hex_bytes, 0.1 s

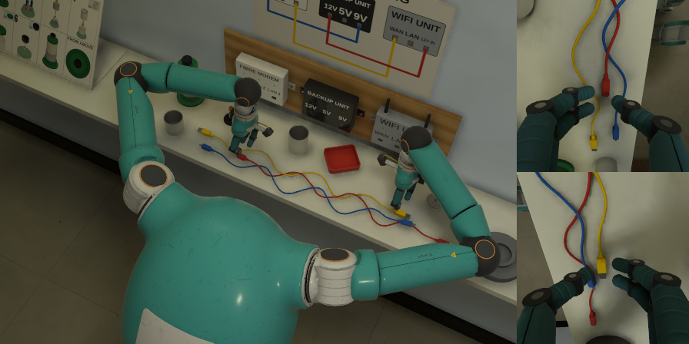R 374 1506 987, 1 100 -5, 51 4 86, 23, tips 0 -21 146, 12 19 146, -12 19 146. L -42 1510 1168, -6 100 5, -54 1 -84, 20, tips 0 19 146, 12 -18 146, -12 -18 146. Base. Camera 1567, 0 81 58, 100 0 0

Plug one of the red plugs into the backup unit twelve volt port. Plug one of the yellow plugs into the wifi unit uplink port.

800800800800800800D1B80080080080080080080080080080780D80E800800800D7D800800800800800800800800800800800800
